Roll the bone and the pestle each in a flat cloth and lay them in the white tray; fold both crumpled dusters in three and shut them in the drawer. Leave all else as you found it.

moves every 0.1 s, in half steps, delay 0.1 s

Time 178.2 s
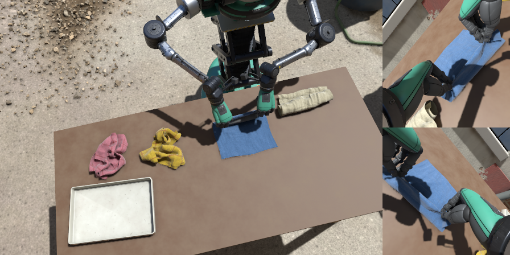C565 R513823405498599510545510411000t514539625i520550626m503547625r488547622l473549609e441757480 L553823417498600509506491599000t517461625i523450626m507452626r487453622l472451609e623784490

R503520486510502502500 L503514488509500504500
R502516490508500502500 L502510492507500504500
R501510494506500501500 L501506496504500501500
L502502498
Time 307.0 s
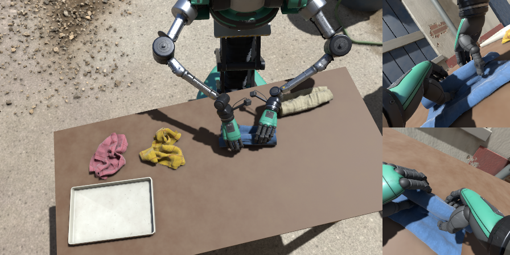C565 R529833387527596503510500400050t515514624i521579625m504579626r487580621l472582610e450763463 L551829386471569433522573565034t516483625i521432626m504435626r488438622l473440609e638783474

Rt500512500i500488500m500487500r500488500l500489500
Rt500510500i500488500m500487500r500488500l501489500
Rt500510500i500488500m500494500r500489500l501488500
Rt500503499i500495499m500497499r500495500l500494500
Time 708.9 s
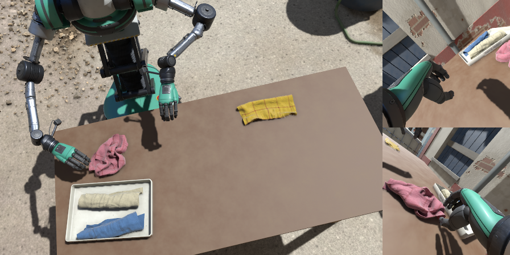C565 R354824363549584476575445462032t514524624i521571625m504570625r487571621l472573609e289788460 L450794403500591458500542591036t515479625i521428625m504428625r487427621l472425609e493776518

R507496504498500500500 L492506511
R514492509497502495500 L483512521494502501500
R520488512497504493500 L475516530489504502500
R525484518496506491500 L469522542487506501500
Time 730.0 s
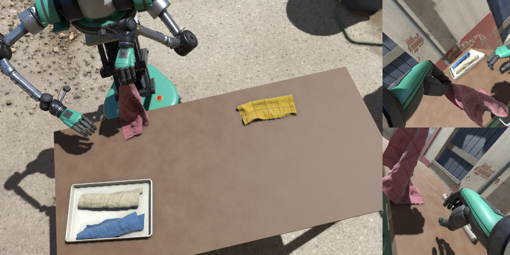C565 R361814398547584472572445458032t515524624i521571625m504570625r487571621l472573609e260765474 L411764427497591460508540591000t515462626i520448626m504449626r487454622l473451609e470790494

L500500498
L499500496 B498501500
L498500489 B496502500
L495498487 B493504499
L495496483 B490505499
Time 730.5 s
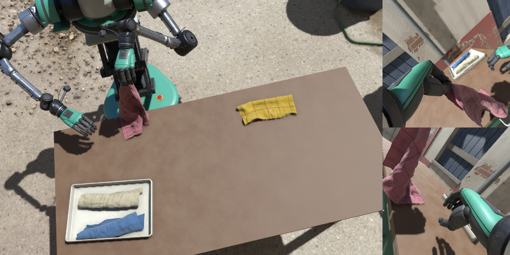C565 R361814399547584473572445458032t515524624i521571625m504570625r487571621l472573609e261765475 L411765426497592460508540591000t515462626i520448626m504449626r487454622l473451609e470790494

L494498478 B488506499
L495498476498498500500 B487506500
L493498474 B487507500
L492500470 B486507499
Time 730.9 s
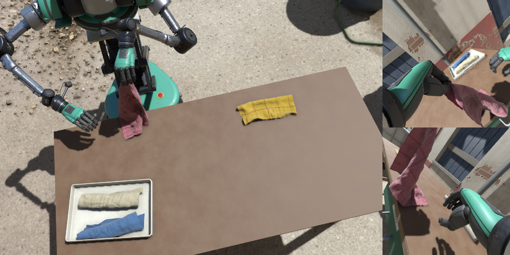C565 R362814404547584472572445458032t515524624i521571625m504570625r487571621l472573609e262765480 L411764427497591459507541591000t515462626i520448626m504449626r487454622l473451609e469789497

L494500470 B486507499
L494500472 B487507499
L492498478 B488506500
L494500480 B490505499
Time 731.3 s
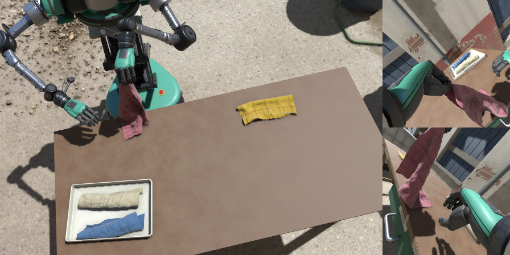C565 R363814410547584472572445457032t515524624i521571625m504570625r487571621l472573609e263765486 L411764427497591459507541591000t515462626i520448626m504449626r487454622l473451609e468788500

L497500483 B492504500
L496500489 B495503500
L499500494
hold
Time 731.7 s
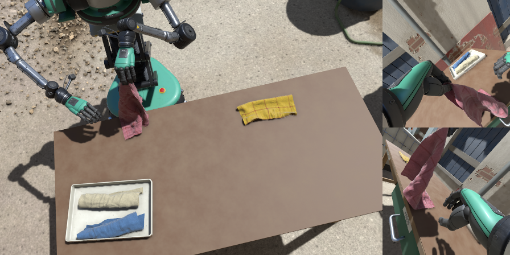C565 R364814413547584472572445457032t515524624i521571625m504570625r487571621l472573609e264765490 L411764427497591459507541591000t515462626i520448626m504449626r487454622l473451609e468788502

hold
hold
hold
hold
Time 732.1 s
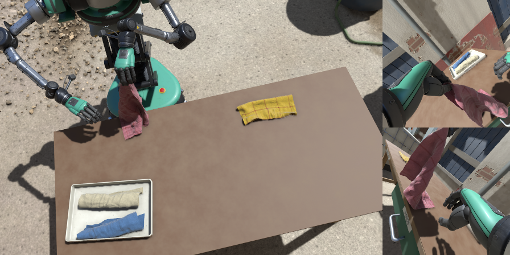C565 R364814413547584472572445457032t515524624i521571625m504570625r487571621l472573609e264765490 L411764427497591459507541591000t515462626i520448626m504449626r487454622l473451609e468788502

hold
hold
hold
hold
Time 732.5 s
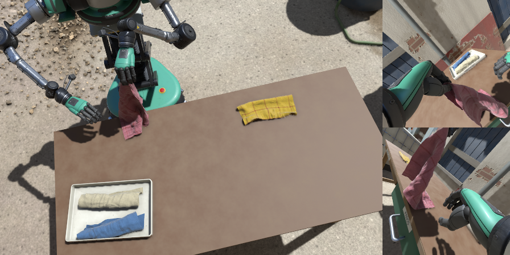C565 R364814413547584472572445457032t515524624i521571625m504570625r487571621l472573609e264765490 L411764427497591459507541591000t515462626i520448626m504449626r487454622l473451609e468788502

hold
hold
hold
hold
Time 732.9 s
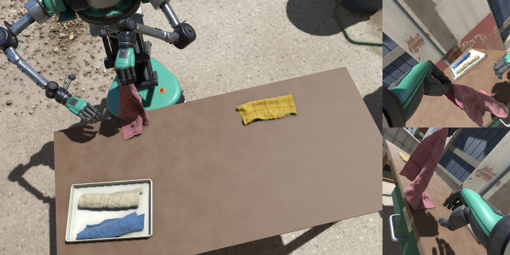C565 R364814413547584472572445457032t515524624i521571625m504570625r487571621l472573609e264765490 L411764427497591459507541591000t515462626i520448626m504449626r487454622l473451609e468788502

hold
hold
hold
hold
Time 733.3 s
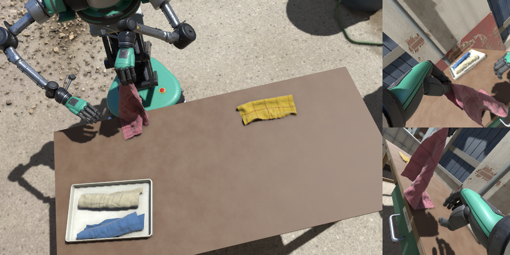C565 R364814413547584472572445457032t515524624i521571625m504570625r487571621l472573609e264765490 L411764427497591459507541591000t515462626i520448626m504449626r487454622l473451609e468788502

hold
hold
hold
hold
